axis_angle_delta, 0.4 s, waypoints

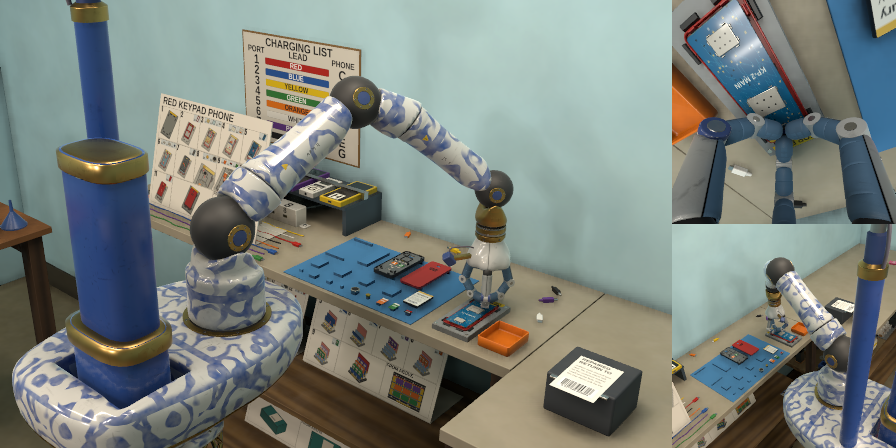R 544 -250 18, 0 0 -100, 86 51 0, 5, tips 0 -11 132, 9 5 132, -9 5 132. Base. Camera -786 -1014 838, 69 61 -39, 66 -75 0

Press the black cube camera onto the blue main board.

position: -0.1 0.0 -0.8; rotation: 0.36 0.42 -0.83 0.1; gripper: 0.0; thumb: 0.0 0.2 -0.1; index: -0.3 -0.2 -0.2; middle: 0.3 -0.2 -0.2
base: 0.1 0.0 0.0
